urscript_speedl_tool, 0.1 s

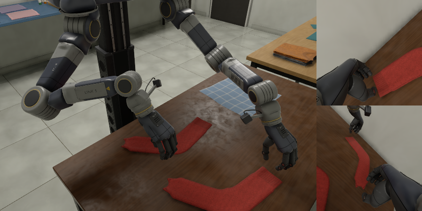R 7 569 545, -1 100 0, 80 1 -60, 36, tips 15 22 124, 21 72 125, 4 73 125, -12 74 122, -27 76 109. L 374 628 534, -1 100 1, -57 -1 82, 33, tips 15 -23 124, 21 -70 125, 4 -72 125, -12 -73 122, -27 -74 109. Base. Camera 835, -1 59 81, 100 1 0

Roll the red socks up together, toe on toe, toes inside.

speedl(in_tool([-0.004, 0.079, 0.073, 0.05, 0.03, -0.26]), a=5) # right
rq_move(154) # right
set_thumb([0.000, 0.000, 0.000]) # right
set_index([0.000, 0.000, 0.000]) # right
set_middle([0.000, 0.000, 0.000]) # right
set_ring([0.000, 0.000, 0.000]) # right
set_little([0.000, 0.000, 0.000]) # right
speedl(in_tool([0.000, 0.000, 0.000, 0.00, 0.00, 0.00]), a=5) # left
rq_move(165) # left
set_thumb([0.002, 0.022, -0.003]) # left
set_index([0.000, -0.016, -0.002]) # left
set_middle([0.000, 0.000, 0.000]) # left
set_ring([0.000, 0.000, 0.000]) # left
set_little([0.000, 0.000, 0.000]) # left
set_base([0.000, 0.000, 0.00])
